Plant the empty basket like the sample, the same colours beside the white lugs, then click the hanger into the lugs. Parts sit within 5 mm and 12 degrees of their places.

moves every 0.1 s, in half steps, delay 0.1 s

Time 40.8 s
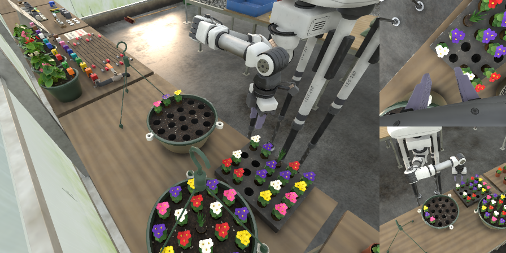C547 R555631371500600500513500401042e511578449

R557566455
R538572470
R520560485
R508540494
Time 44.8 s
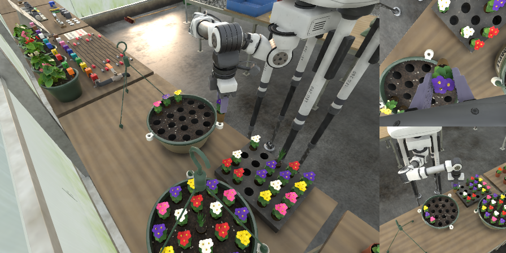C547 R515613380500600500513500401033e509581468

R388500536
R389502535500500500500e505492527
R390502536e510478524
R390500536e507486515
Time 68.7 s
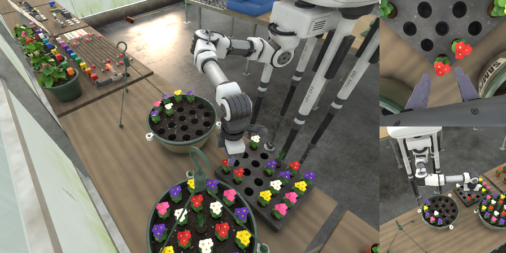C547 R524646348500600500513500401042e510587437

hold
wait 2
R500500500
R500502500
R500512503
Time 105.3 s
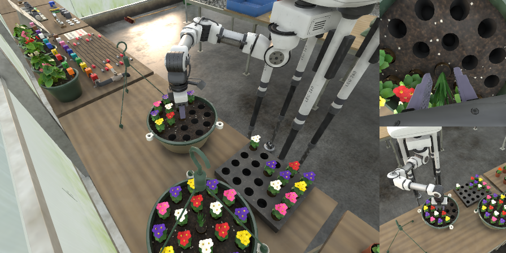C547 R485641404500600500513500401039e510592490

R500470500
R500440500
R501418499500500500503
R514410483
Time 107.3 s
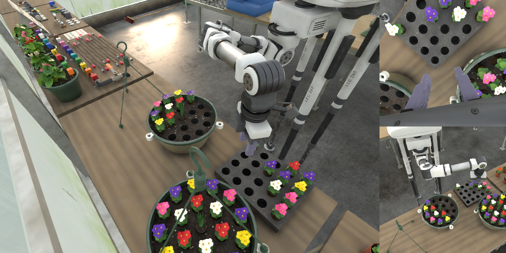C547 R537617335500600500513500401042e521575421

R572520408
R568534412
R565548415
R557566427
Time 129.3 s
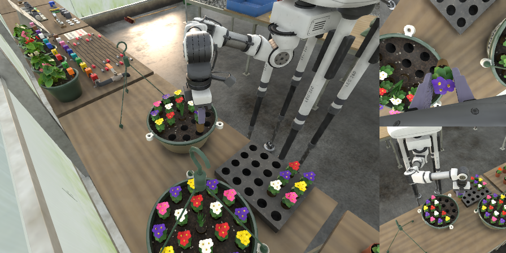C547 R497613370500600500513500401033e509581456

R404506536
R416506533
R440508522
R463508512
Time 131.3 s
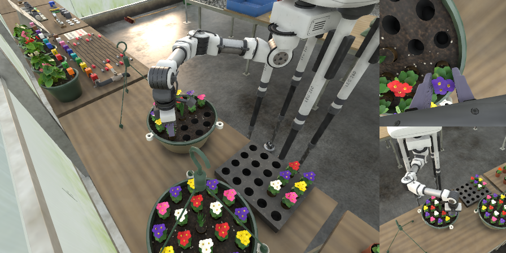C547 R475640379500600500513500401033e505596462

hold
hold
R500500500
hold
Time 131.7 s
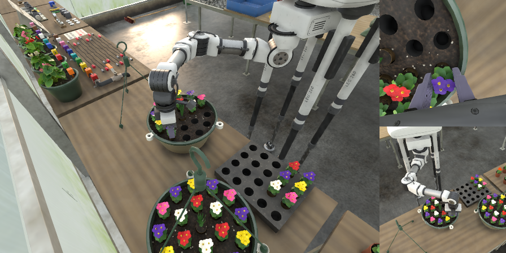C547 R475642379500600500513500401039e505596462

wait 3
R500486500
R501470499
R508446494
R522432488500500500503
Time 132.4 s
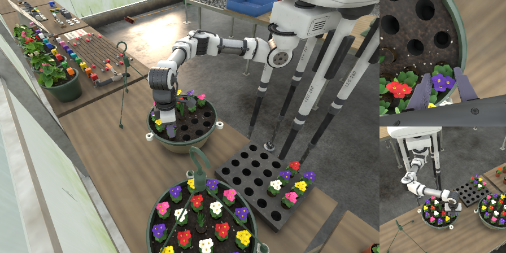C547 R475638379500600500513500401039e505593462

R552440469
R580462452
R596482440
R599490440
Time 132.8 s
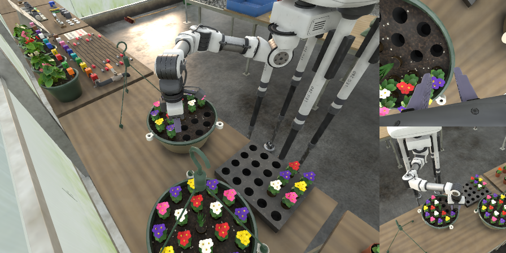C547 R487627371500600500513500401042e507588456

R602494440
R601496439
R601498439
R599500440
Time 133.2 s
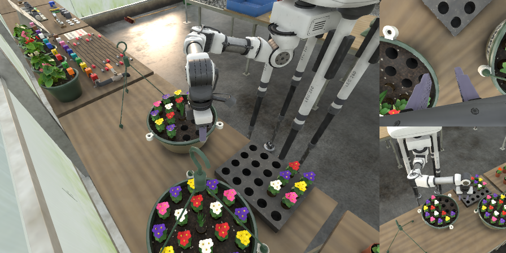C547 R507626358500600500513500401042e509586445

R599500440
R599502440
R601504439500500500500
R601506439
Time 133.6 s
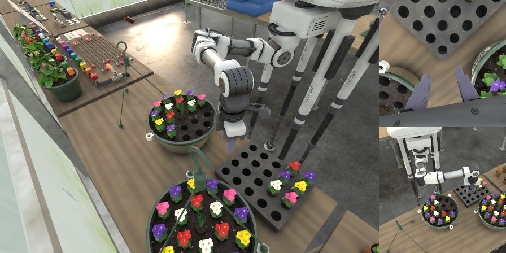C547 R527626346500600500513500401042e513584431

R599512440
R597522443
R592538445
R585552449500498500500
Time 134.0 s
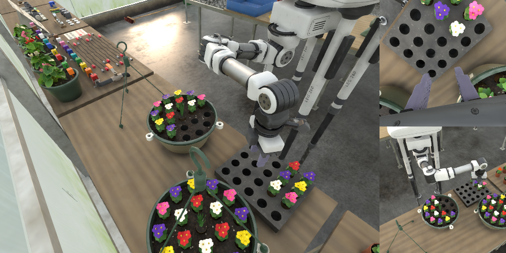C547 R548629334500600500513500401042e520585416

R567568459
R546576472500500500500
R524564484
R510542493
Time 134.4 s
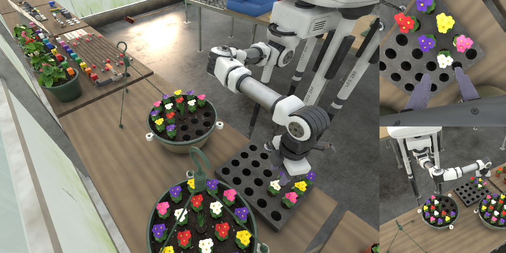C547 R560643326500600501513501401042e524591407

R501520499
hold
hold
hold
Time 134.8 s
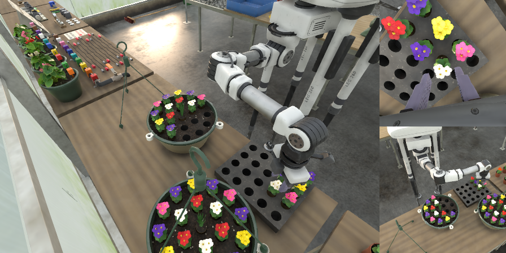C547 R560647325500600500513500401042e524593407

R499512501
R500526503500500500497
R500542503
R500550500
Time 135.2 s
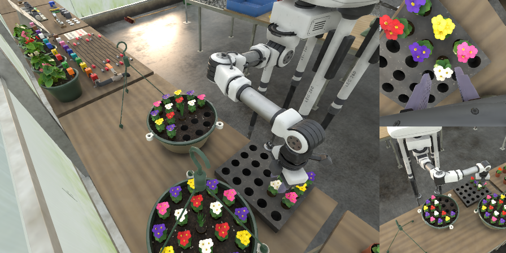C547 R560652326500600500513500401042e523595407

R500544500
R500532500500500500497
hold
R500506500500500500497
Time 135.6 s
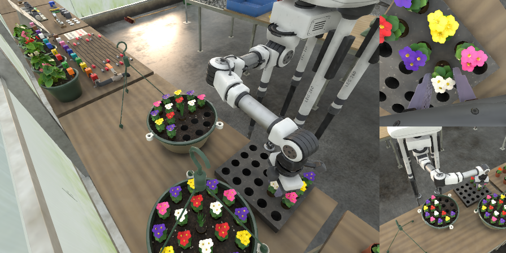C547 R560659326500600500513500401036e523598407

hold
R500500500500500500497
hold
hold
R500500500500500500496
R500500500500500500509
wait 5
R500488500
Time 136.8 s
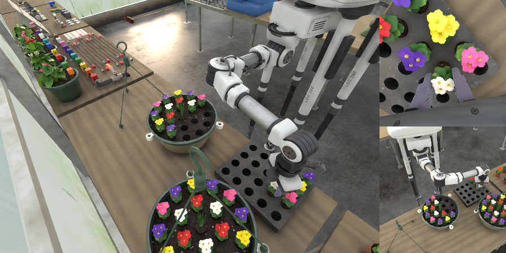C547 R560659326500600500513500401033e523598407

R500472500
R500442500
R497420500
R496400501
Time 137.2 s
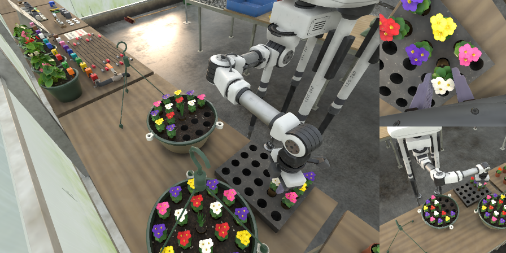C547 R560649326500600500513500401033e524593408

R490392507
R479392519
R464398529
R448412542
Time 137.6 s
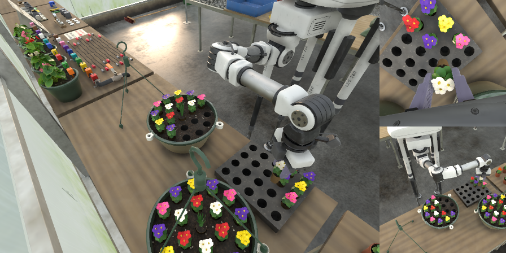C547 R556627329500600500513500401033e524583412

R436428555
R426448565
R419464569
R415478574
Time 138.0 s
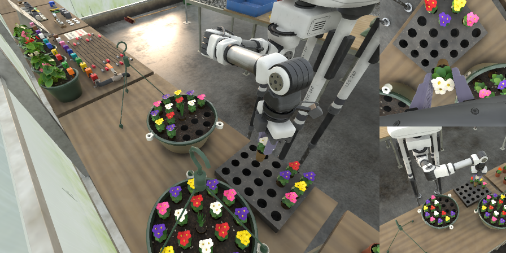C547 R542615342500600500513500401033e518578426

R414488575500500500500
R414494575
R412498574
R414500572
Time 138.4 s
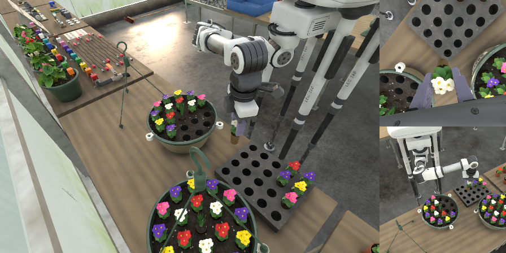C547 R525613357500600500513500401033e511579443

R412500574
R414500575
R414500575
R415502574e503488578
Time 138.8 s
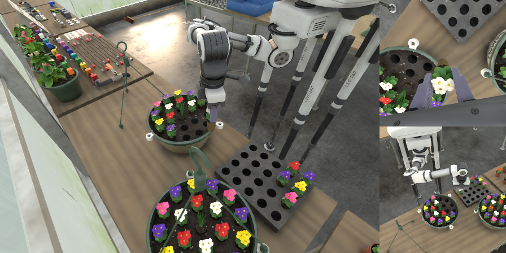C547 R507613373500600500513500401033e508582459

R415504574e507484573
R421504568e505494561
R430506561
R450508543
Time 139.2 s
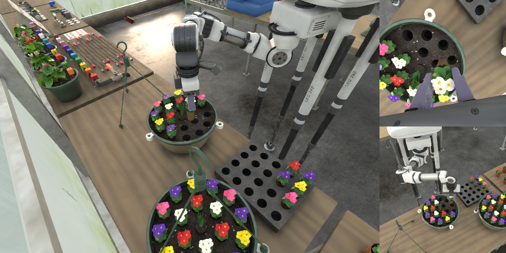C547 R491614387500600500513500401033e509581471

R468508527
R486504512
R494502503
hold
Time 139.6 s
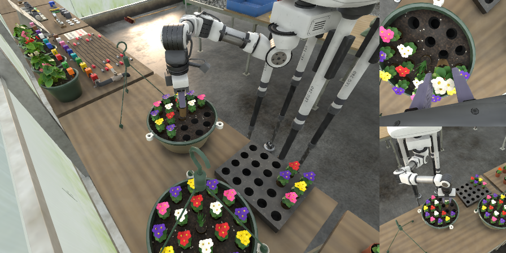C547 R487615391500600500513500401033e509582474

hold
R501512499
R501528499
R501554499
R501572499
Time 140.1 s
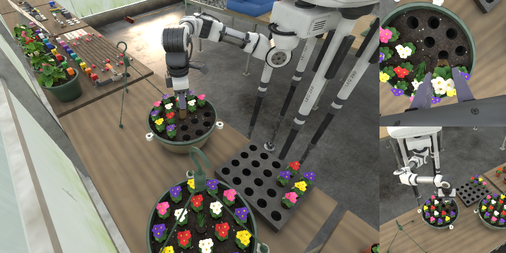C547 R487619391500600500513500401033e509585475

R501570499
R500558500
R500544500
R500538500
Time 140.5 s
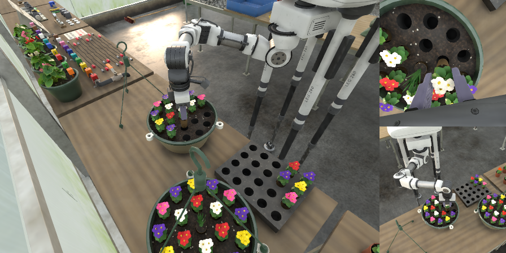C547 R487633390500600501513501401033e507591476

R500534500
R500534500499500499500
R500526500
R500518500500500500510
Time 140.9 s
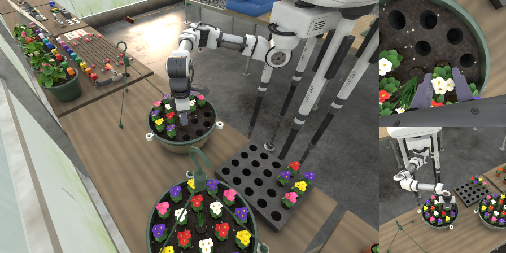C547 R487640390500600500513500401033e507594477

R501508499500500500506
hold
hold
hold
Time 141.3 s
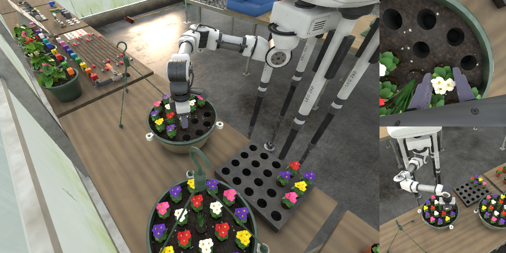C547 R487641390500600500513500401039e507595477

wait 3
R499488501
R501474501
R507450498
R517434491501500501503
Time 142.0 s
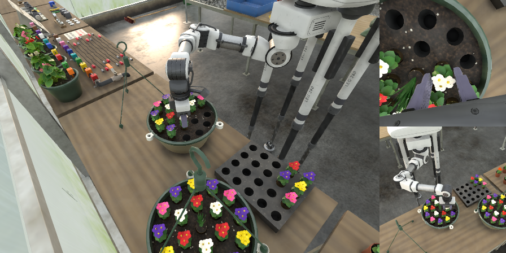C547 R487638390501600500513500401039e507592477

R546440475
R577462463
R597480454
R600488451
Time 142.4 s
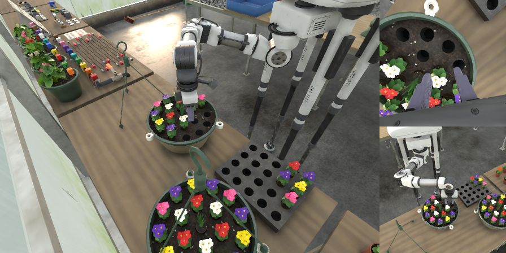C547 R498627385500600500513500401042e508586471

R600494451
R600496451
R600498451
R600500451
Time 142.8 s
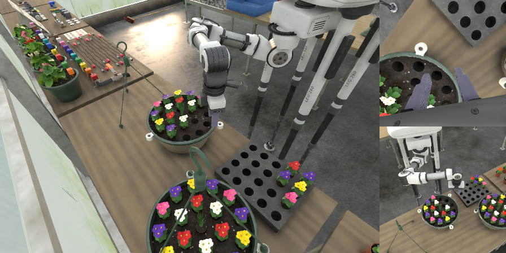C547 R518626374500600500513500401042e508583461

R600500451
R600500451
R600500451
R600502451
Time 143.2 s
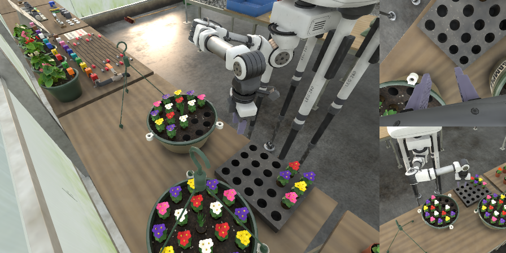C547 R539626364500600500513500401042e511580446

R600504451
R600508451
R600516451
R595524453500500500500
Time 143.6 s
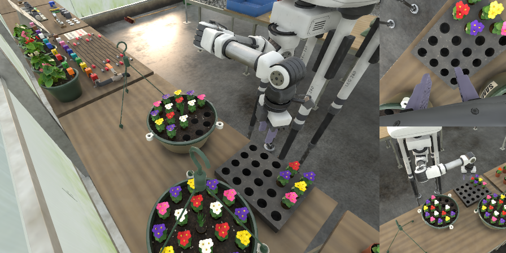C547 R559627354500600500513500401042e516577430

R590540456
R583554460
R565568470
R542572479
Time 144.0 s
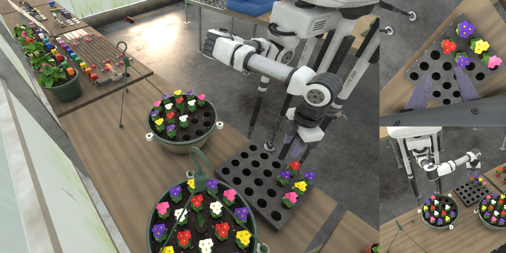C547 R577636345500600500513500401042e523580415

R521558490
R510538496
R503518500
R500506500
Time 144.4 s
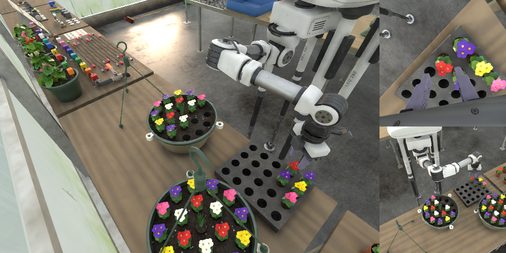C547 R581647343500600500513500401042e524584411

hold
hold
R501512499
R503526497500500500497
R503542497
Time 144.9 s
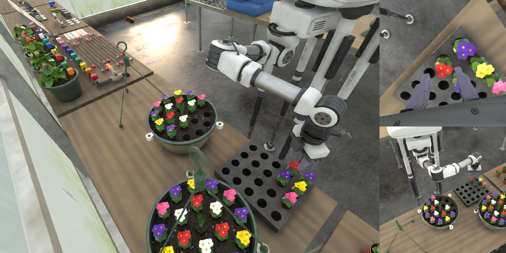C547 R581649343500600500513500401042e524585411

R501550499
R500544500
R499532501500500500497
R500516500
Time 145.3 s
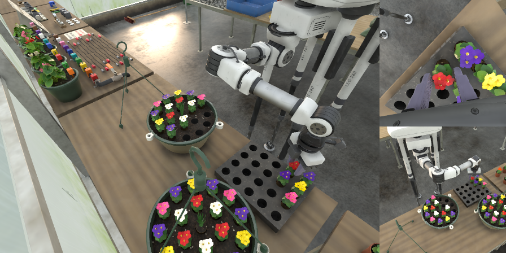C547 R582658342500600500513500401036e523590410

R500506500500500500497
hold
hold
R500486500
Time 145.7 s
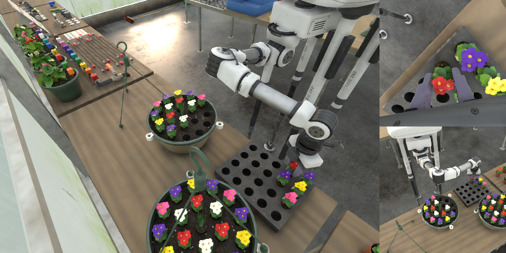C547 R582659342500600500513500401033e523590409

R500470500
R497442500
R497416500
R494396503
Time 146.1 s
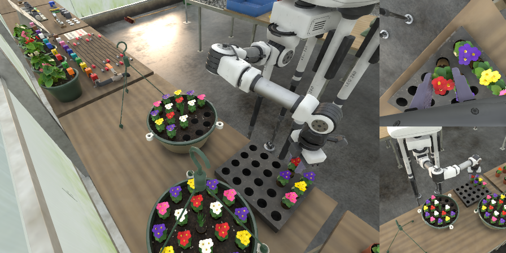C547 R581648342500600500513500401033e524585411

R489390506
R476392516e495468528
R458398526e482488536
R437414539e471492553
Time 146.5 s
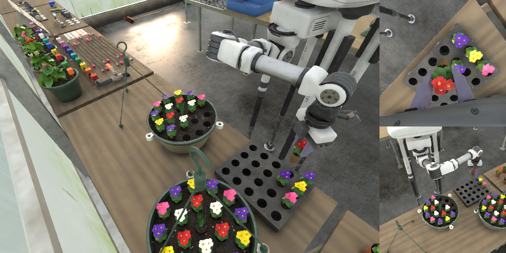C547 R577626346500600500513500401033e523578417

R423430548
R415450557
R411466561
R405480564e468496597
